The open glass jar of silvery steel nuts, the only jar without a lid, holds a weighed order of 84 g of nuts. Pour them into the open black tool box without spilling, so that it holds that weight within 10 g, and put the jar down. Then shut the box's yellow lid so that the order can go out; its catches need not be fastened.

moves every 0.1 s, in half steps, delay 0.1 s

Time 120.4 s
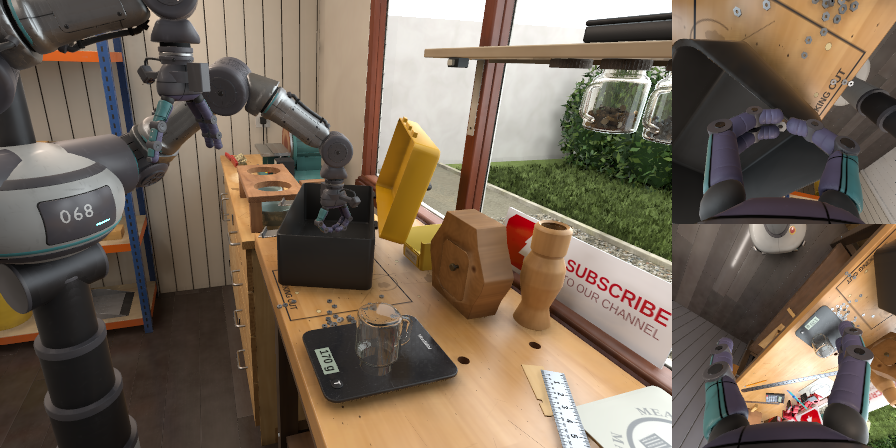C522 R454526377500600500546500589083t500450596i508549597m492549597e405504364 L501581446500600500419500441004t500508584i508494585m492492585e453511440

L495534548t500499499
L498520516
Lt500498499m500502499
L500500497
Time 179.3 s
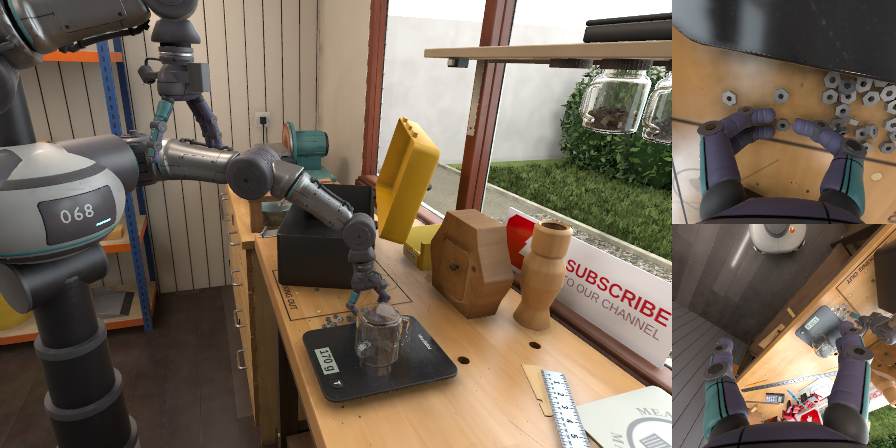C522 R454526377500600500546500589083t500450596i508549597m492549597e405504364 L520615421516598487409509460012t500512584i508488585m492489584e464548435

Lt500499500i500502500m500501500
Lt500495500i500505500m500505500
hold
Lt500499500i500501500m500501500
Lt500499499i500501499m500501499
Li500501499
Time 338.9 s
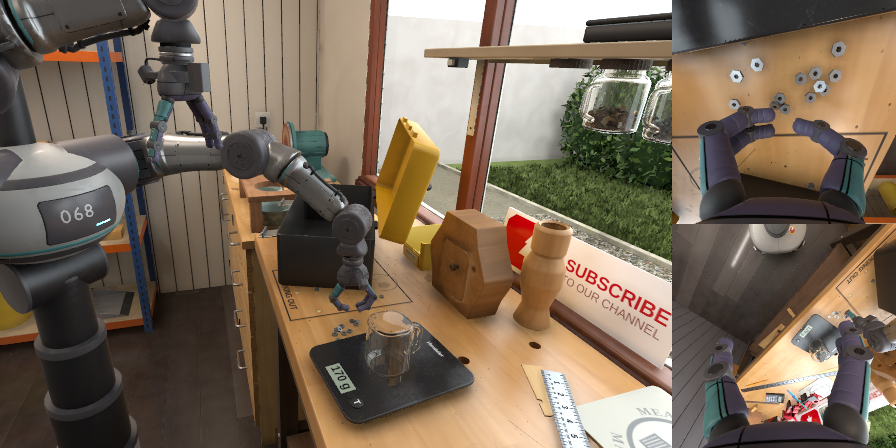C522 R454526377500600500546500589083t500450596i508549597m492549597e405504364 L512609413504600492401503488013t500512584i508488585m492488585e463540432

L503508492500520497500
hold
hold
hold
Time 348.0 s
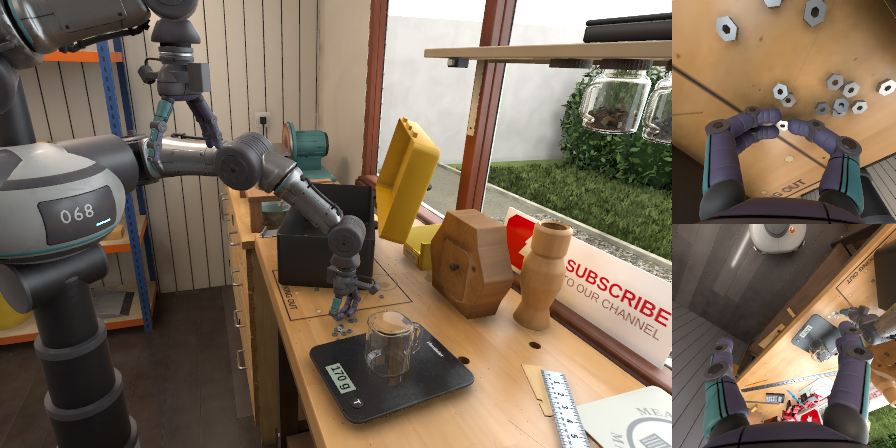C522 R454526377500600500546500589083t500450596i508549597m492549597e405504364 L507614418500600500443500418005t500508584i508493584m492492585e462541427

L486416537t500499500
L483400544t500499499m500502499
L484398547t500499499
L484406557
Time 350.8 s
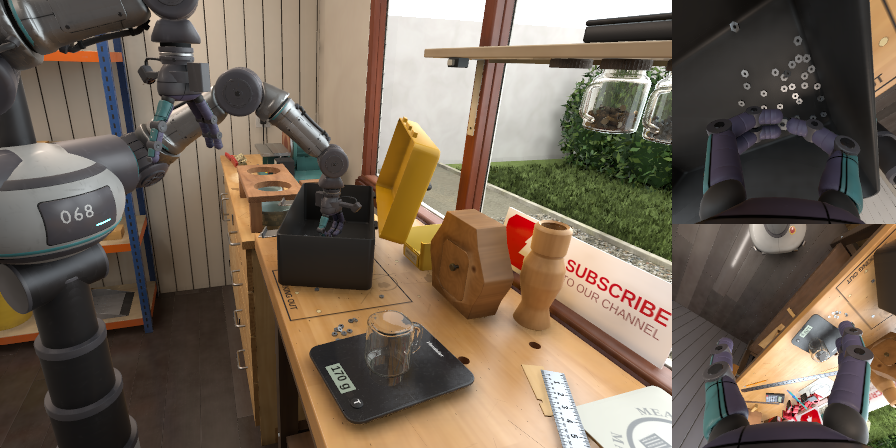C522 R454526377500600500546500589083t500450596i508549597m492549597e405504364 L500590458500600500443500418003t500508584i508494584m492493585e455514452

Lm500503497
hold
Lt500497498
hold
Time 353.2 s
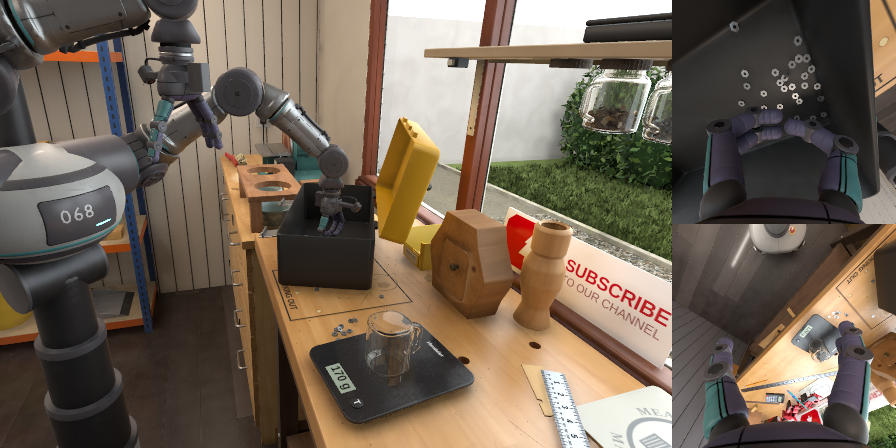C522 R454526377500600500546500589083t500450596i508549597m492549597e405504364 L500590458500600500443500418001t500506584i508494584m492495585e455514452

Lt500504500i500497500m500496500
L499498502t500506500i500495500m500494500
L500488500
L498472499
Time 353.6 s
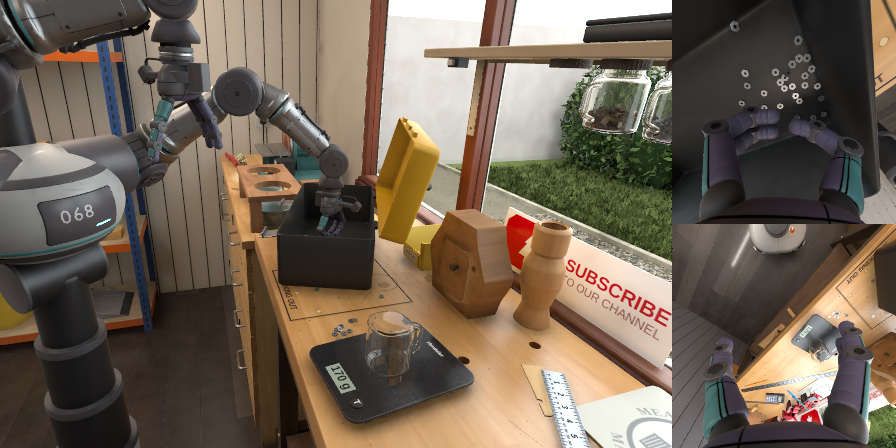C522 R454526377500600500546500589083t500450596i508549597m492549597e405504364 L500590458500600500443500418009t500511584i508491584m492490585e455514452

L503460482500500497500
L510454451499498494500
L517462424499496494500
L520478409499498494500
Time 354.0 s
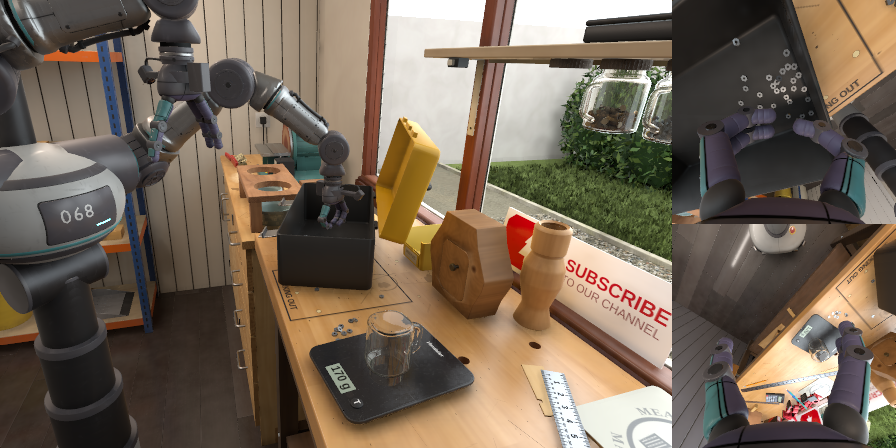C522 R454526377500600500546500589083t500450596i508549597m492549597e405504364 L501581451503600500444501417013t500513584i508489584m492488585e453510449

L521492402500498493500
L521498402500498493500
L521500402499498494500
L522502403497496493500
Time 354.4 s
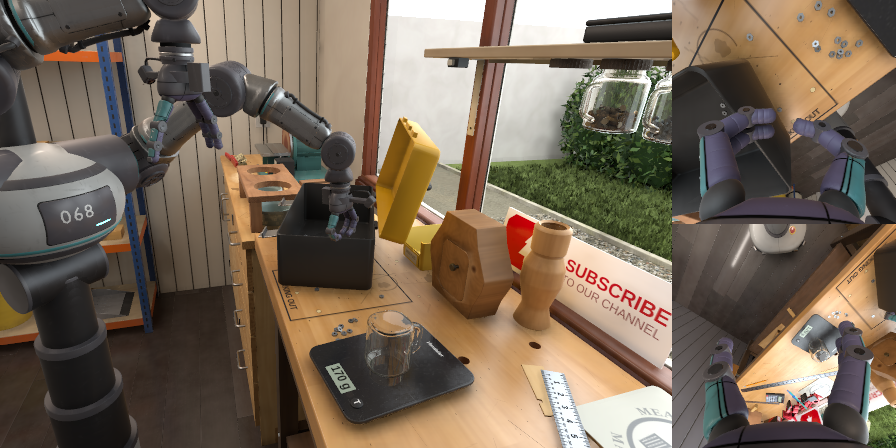C522 R454526377500600500546500589083t500450596i508549597m492549597e405504364 L506579429507600500446504416013t500513584i508489584m492488585e453512436

L523512406497496493500
L518530412499498494500
L514554432499498494500
L508578461
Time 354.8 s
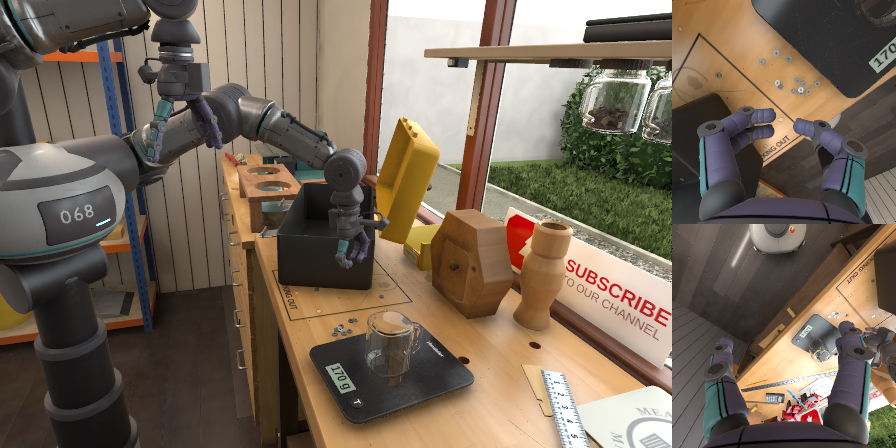C522 R454526377500600500546500589083t500450596i508549597m492549597e405504364 L511584410512599499448506415013t500513584i508489584m492488585e455521425

L504592483500500497500
L502594497
L500584500
L499564502
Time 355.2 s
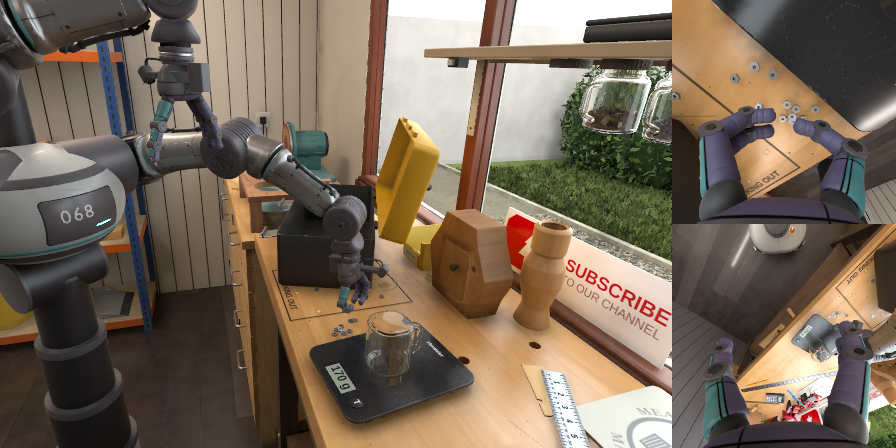C522 R454526377500600500546500589083t500450596i508549597m492549597e405504364 L512604406513599499448506415013t500513584i508489584m492488585e458535421

L499544502
L500532500
L500524500
L500516500
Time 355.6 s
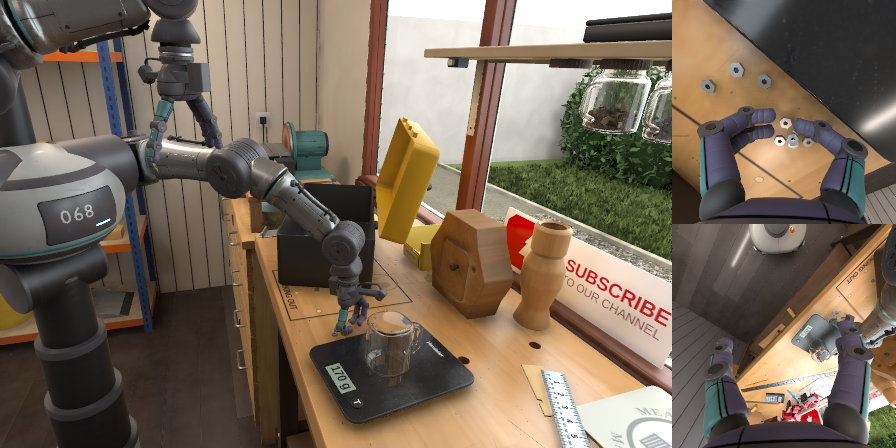C522 R454526377500600500546500589083t500450596i508549597m492549597e405504364 L511614406513599499448506415013t500513584i508489584m492488585e459543421

L497510500
L493504503
L486500502
L479500505
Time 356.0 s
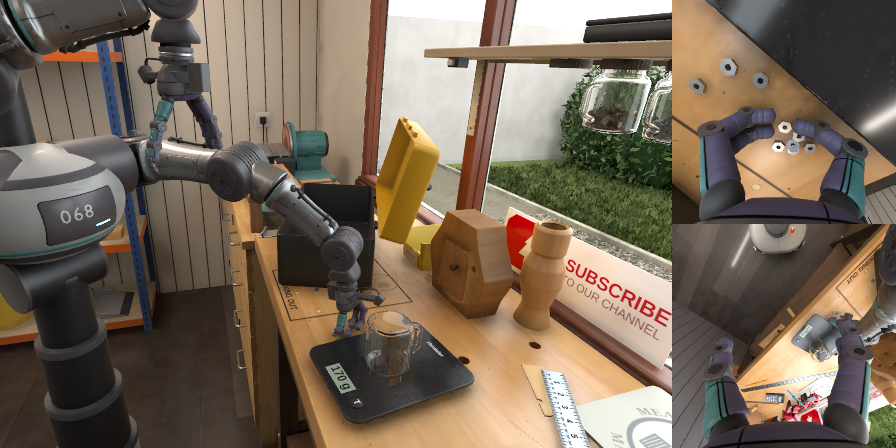C522 R454526377500600500546500589083t500450596i508549597m492549597e405504364 L511615406513599499448506415013t500512584i508489584m492488585e459544421

L474500506
L469500505
L468500507t500500501
L468498507
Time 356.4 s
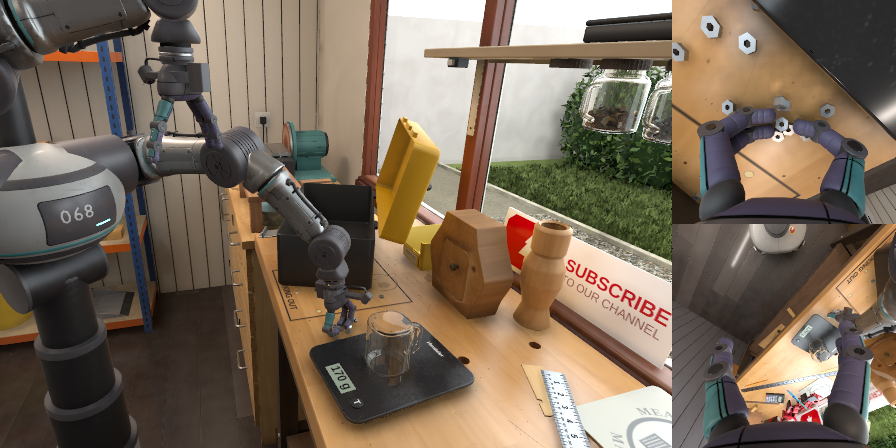C522 R454526377500600500546500589083t500450596i508549597m492549597e405504364 L505615407514599499448506415013t500512583i508489584m492488585e458538420

L468500507
L471500506
L477500505
L483500503
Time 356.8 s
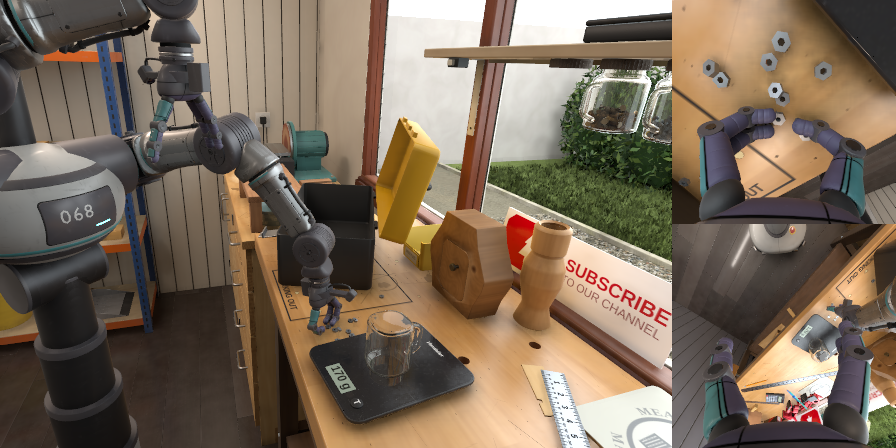C522 R454526377500600500546500589083t500450596i508549597m492549597e405504364 L498615409514599499448506415012t500512584i508489584m492488585e456532419

L490496503
L497488500t500501500
L501476506500500503500
L502462518501500513500
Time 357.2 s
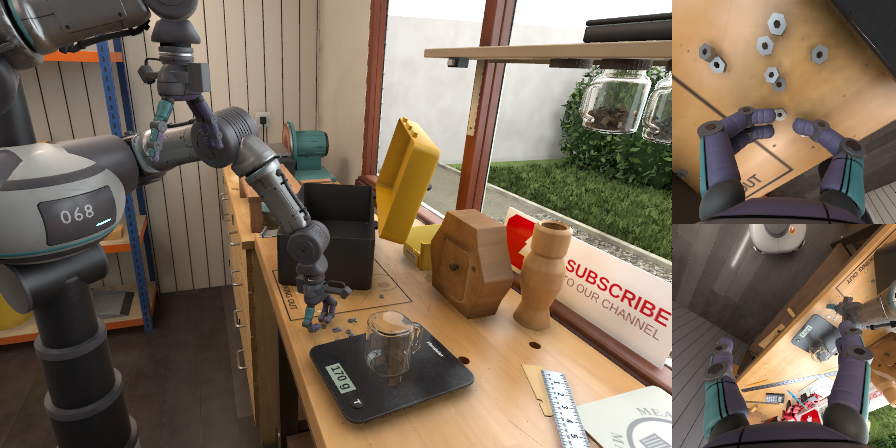C522 R454526377500600500546500589083t500450596i508549597m492549597e405504364 L497614409513599499448506415013t500512584i508489584m492488585e456530419

L500460524502500518500
L499470522502500518500
L500482514501500513500
L500492507
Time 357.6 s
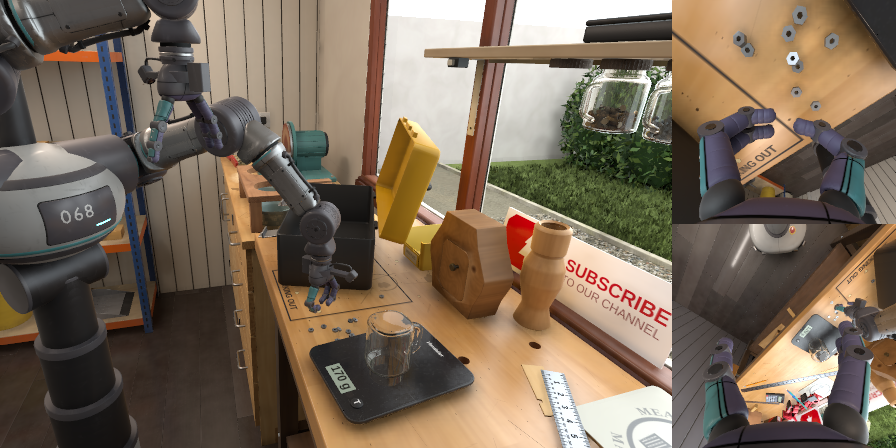C522 R454526377500600500546500589083t500450596i508549597m492549597e405504364 L497607414501600500448500415013t500513584i508489584m492488585e456526423

hold
hold
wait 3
L500502500
hold
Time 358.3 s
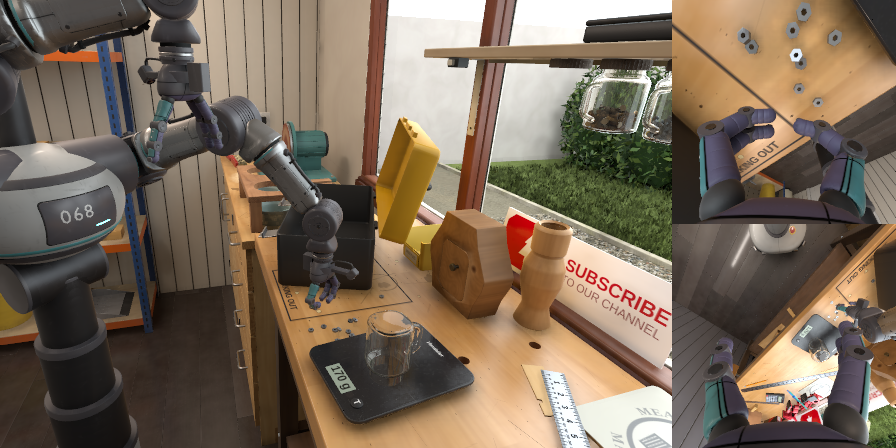C522 R454526377500600500546500589083t500450596i508549597m492549597e405504364 L497606414500600500448500415013t500513584i508489584m492488585e456526424

hold
hold
L503510490500488500500
L507522480500476500500
L508526479500470500500
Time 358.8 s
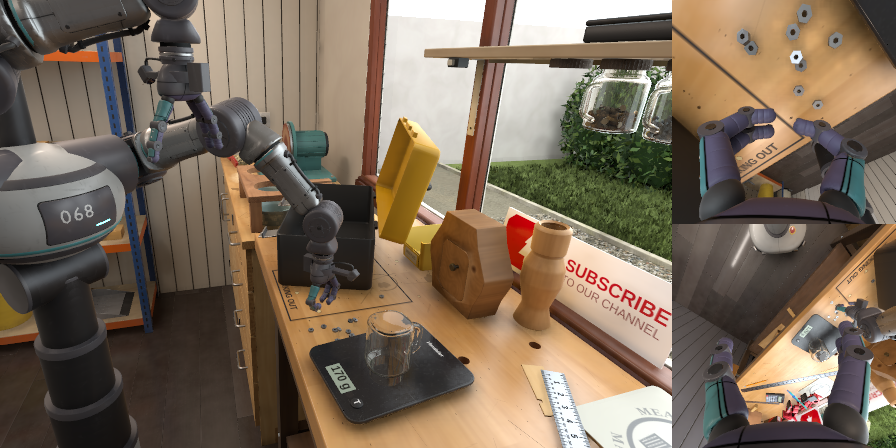C522 R454526377500600500546500589083t500450596i508549597m492549597e405504364 L497607414500600500451500413013t500513584i508489584m492488585e457527423

L508524479500472500500
L503514485500482500500
L501504496
hold
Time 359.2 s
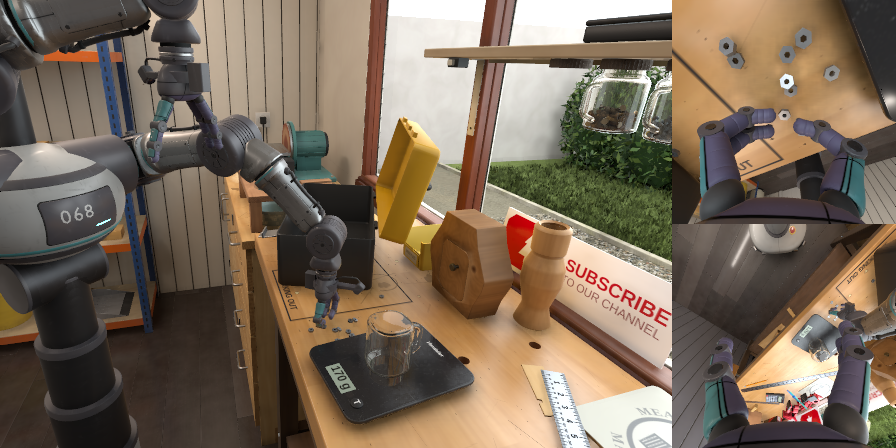C522 R454526377500600500546500589083t500450596i508549597m492549597e405504364 L498612410500600500467500406013t500513584i508489584m492488585e457533420

hold
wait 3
L499498502
hold
L500498500
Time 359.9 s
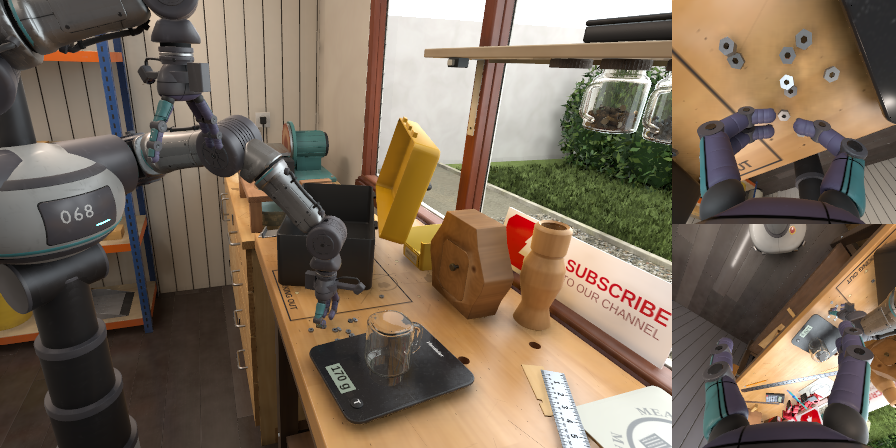C522 R454526377500600500546500589083t500450596i508549597m492549597e405504364 L498612410500600500468500405013t500513584i508489584m492488585e457533420

hold
hold
L500510500500498500500
L500520500500494500500
L500518500
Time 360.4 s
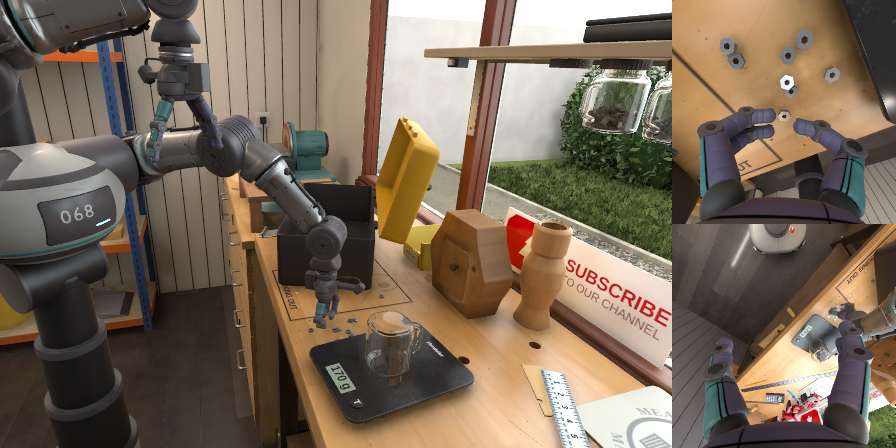C522 R454526377500600500546500589083t500450596i508549597m492549597e405504364 L499613409500600500469500405013t500513584i508489584m492488585e457534420

L500512500
hold
hold
Lt500498500i500501500m500502500
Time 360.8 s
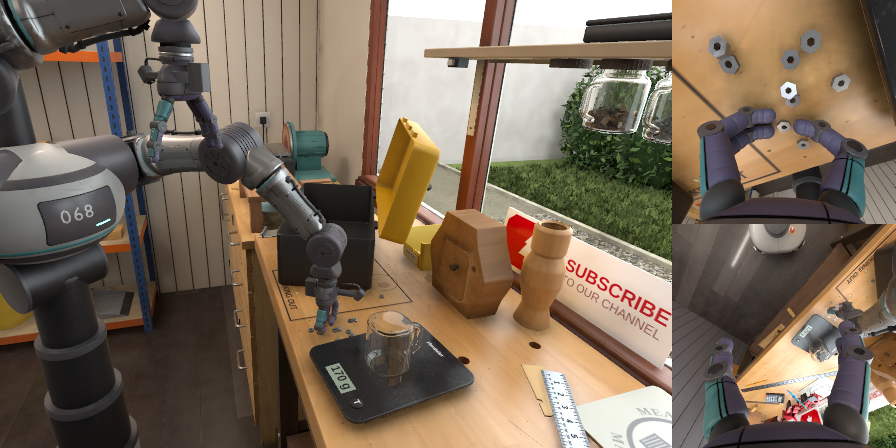C522 R454526377500600500546500589083t500450596i508549597m492549597e405504364 L499616409500600500470500404013t500513584i508489584m492488585e458536420

Lt500495500i500504500m500505500
hold
Lt500501500i500500501m500501500
Lt500499499i500501499m500501499
hold
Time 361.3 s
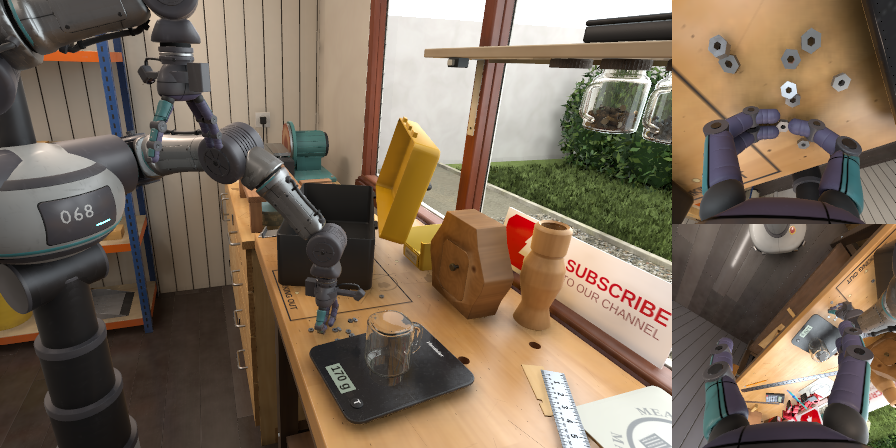C522 R454526377500600500546500589083t500450596i508549597m492549597e405504364 L499616409500600500470500404006t500509584i508492584m492492585e458536420

Li500501500m500501500
hold
Lt500500501i500500501
L498498499
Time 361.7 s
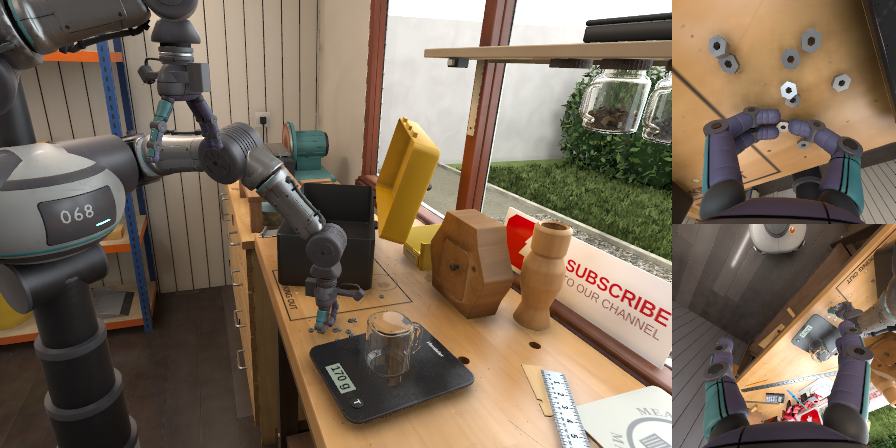C522 R454526377500600500546500589083t500450596i508549597m492549597e405504364 L499616409500600500470500404006t500509583i508492584m492492584e458536420

L498494499t500499500i500501500
L499490502t500498499
L499484504m500501500
L500458524t500500501m500500501
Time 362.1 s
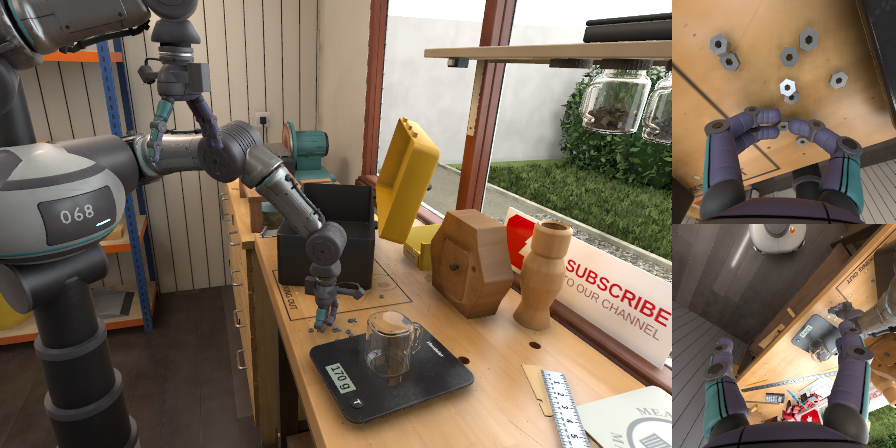C522 R454526377500600500546500589083t500450596i508549597m492549597e405504364 L498615409500600500470500404005t500509584i508493584m492492584e457535420

L501430547t500499499i500501499m500501499
L501418557m500502499
L500426552t500499500i500501501m500502500
L499460529t500499499i500501500m500502499
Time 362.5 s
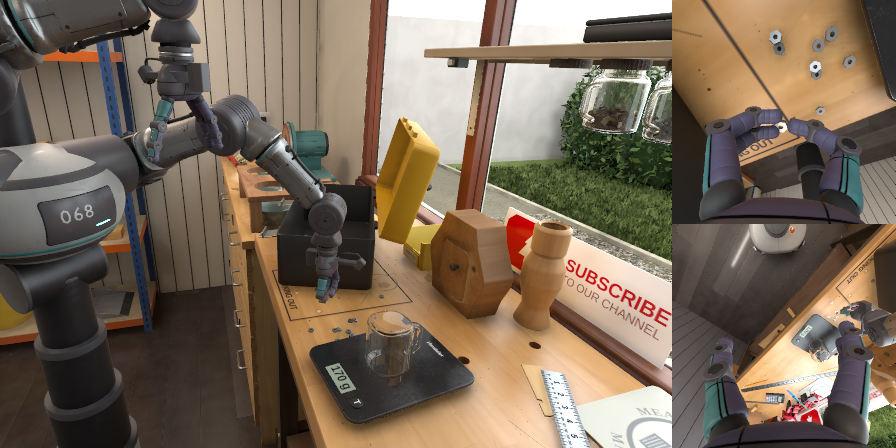C522 R454526377500600500546500589083t500450596i508549597m492549597e405504364 L499602418500600500471500404004t500508583i508493584m492492585e456524425

hold
Lt500498499m500502499
L500498500t500499501i500500501m500501500
L499486512
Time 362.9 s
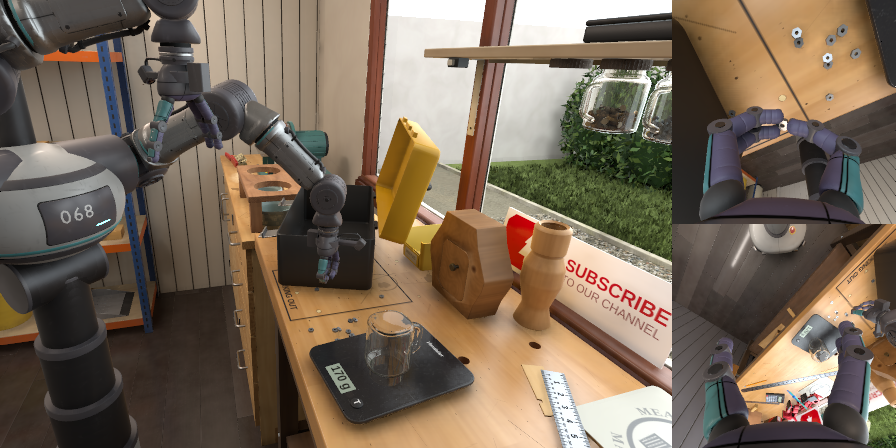C522 R454526377500600500546500589083t500450596i508549597m492549597e405504364 L499597421500600500470500404003t500508583i508494584m492493585e455520427

L500468524m500502500
L500456532
L501454533
L501454550m500502499
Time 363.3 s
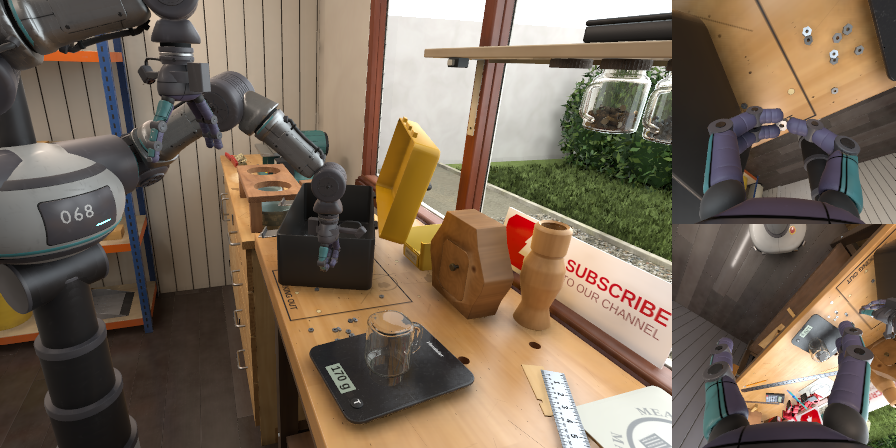C522 R454526377500600500546500589083t500450596i508549597m492549597e405504364 L499592425500600500471500404003t500508585i508494585m492493585e453516430

L502452573t500498500
L501464589
L500482596t500498499m500503499
L502506590m500503498
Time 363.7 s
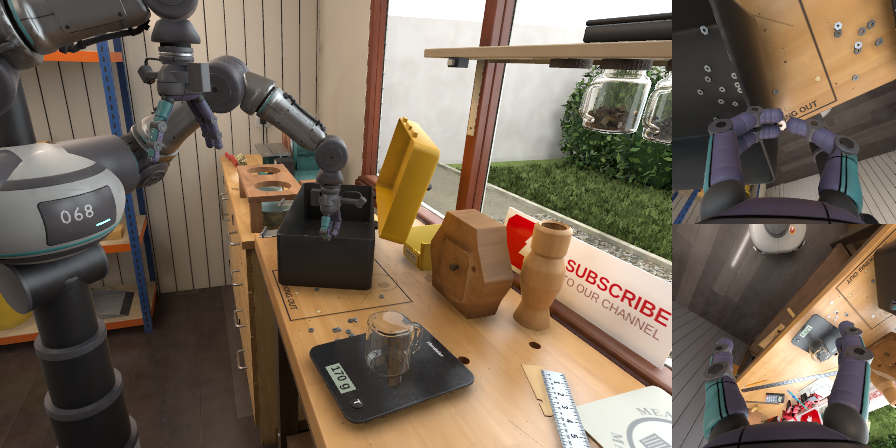C522 R454526377500600500546500589083t500450596i508549597m492549597e405504364 L499581440500600500471500404003t500507585i508494585m492493586e452510439

L503530578
L502542553t500499498
L501542523
L499528504t500498498
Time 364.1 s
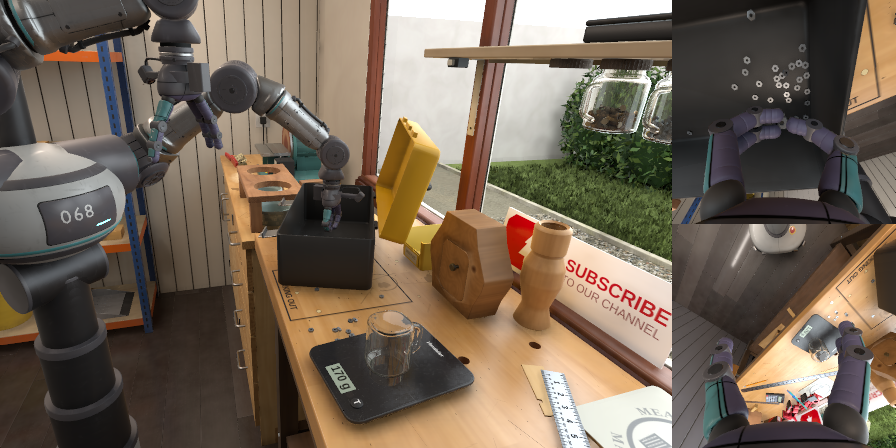C522 R454526377500600500546500589083t500450596i508549597m492549597e405504364 L500585456500600500471500404003t500507585i508494585m492493585e454512449

Lt500498498
hold
hold
Lm500503498
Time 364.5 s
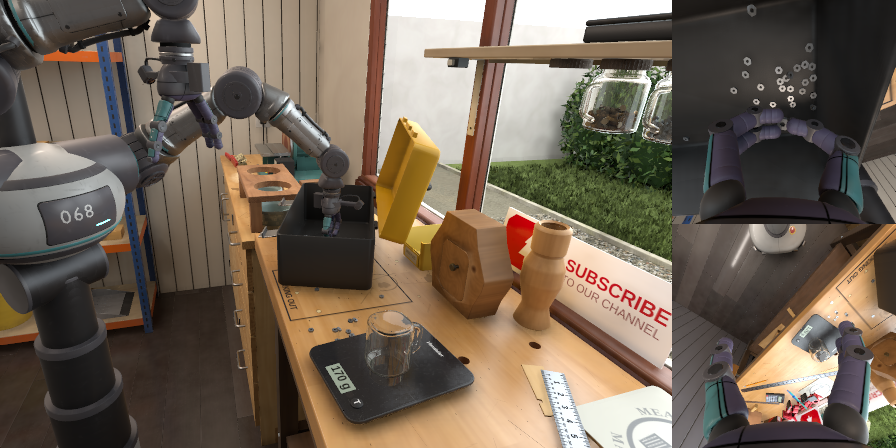C522 R454526377500600500546500589083t500450596i508549597m492549597e405504364 L500590458500600500470500404003t500508584i508494585m492493585e456514449

Lt500498499
hold
hold
Lt500497499
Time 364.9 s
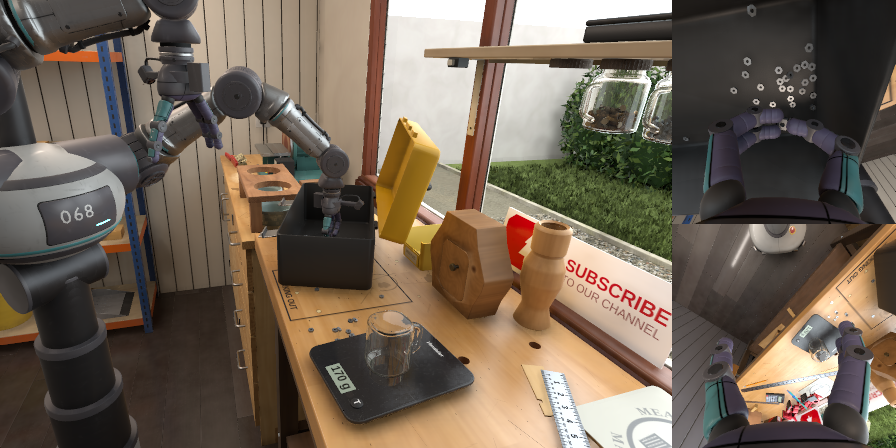C522 R454526377500600500546500589083t500450596i508549597m492549597e405504364 L500590458500600500470500404003t500508584i508494585m492493585e456514449

hold
Lt500500499i500497500m500500498
L500498500t500504499i500494500m500497498
L500490500t500505498m500497498
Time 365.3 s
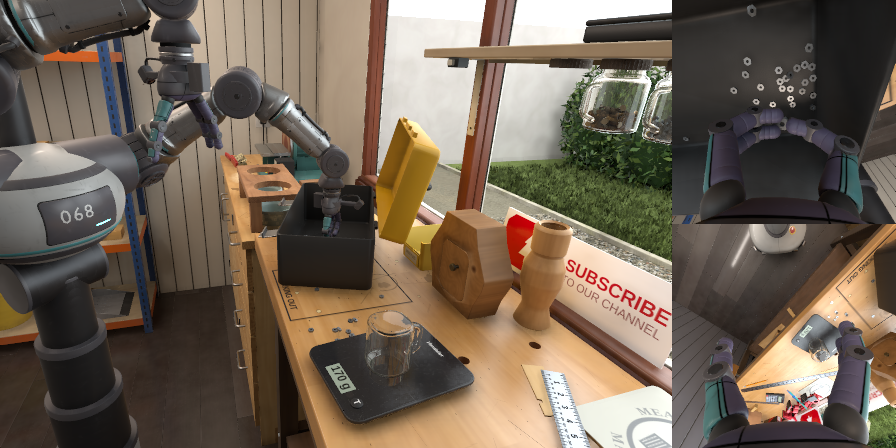C522 R454526377500600500546500589083t500450596i508549597m492549597e405504364 L500590458500600500470500404003t500507584i508494585m492493585e456514449

L500474497t500505499m500496499
L496462485500502500500t500503500m500497501
L492456455t500501501m500498502
L491460427500502500500
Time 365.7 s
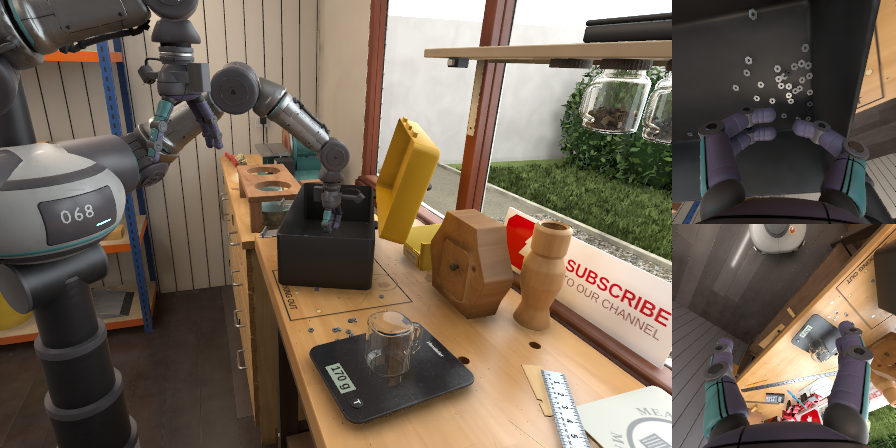C522 R454526377500600500546500589083t500450596i508549597m492549597e405504364 L500585456500600500470500405013t500513583i508488585m492489583e454511448

L489476409500504500500
L486490402
L485498401500502500500
L486500399500502500500
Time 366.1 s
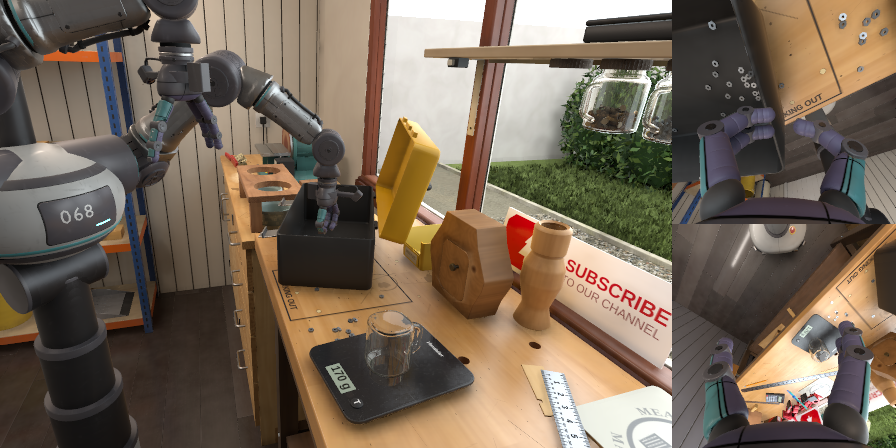C522 R454526377500600500546500589083t500450596i508549597m492549597e405504364 L498580441500600500468500405014t500513584i508488585m492488585e450508437

L487502400499504502500
L487512405
L487534415500502500500
L491556433
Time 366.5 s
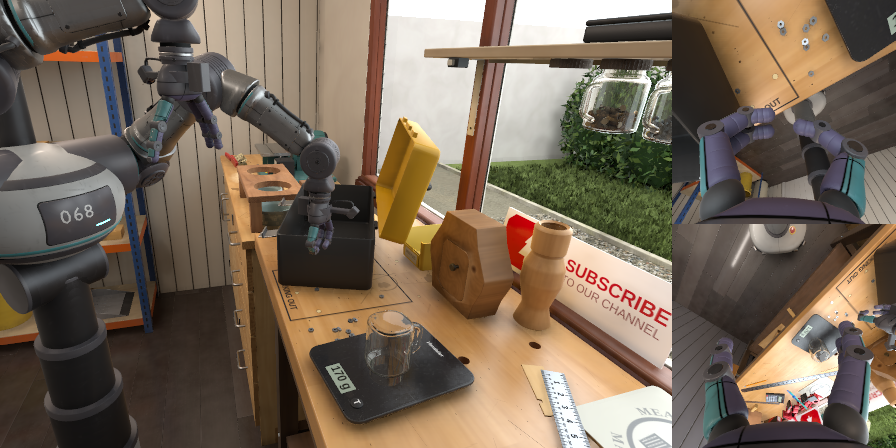C522 R454526377500600500546500589083t500450596i508549597m492549597e405504364 L495580419500600500466500406013t500513584i508488585m492488585e447510425

L496576460500502500500
L499590484
L500596497
L499586502
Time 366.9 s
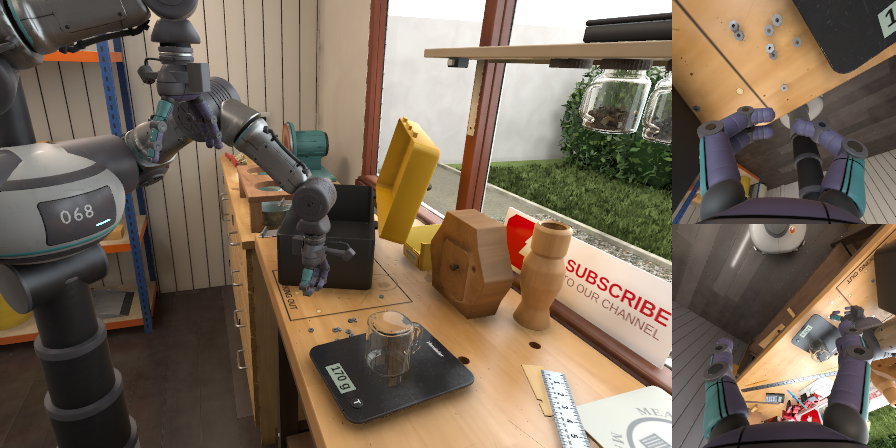C522 R454526377500600500546500589083t500450596i508549597m492549597e405504364 L493597406499600500465500406013t500513584i508488585m492488585e450520418

L499564502
L500540500
L500518500
hold
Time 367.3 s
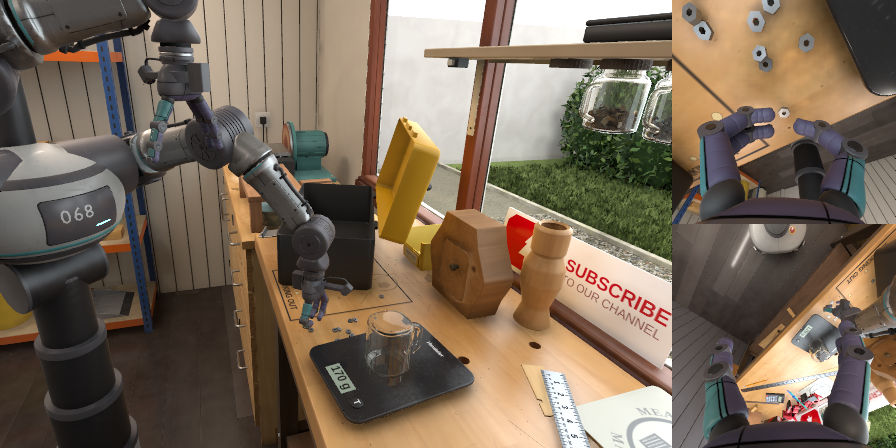C522 R454526377500600500546500589083t500450596i508549597m492549597e405504364 L493611406500600500465500406013t500513584i508488585m492488585e454530417

L499500502
hold
L500502500
L498512499
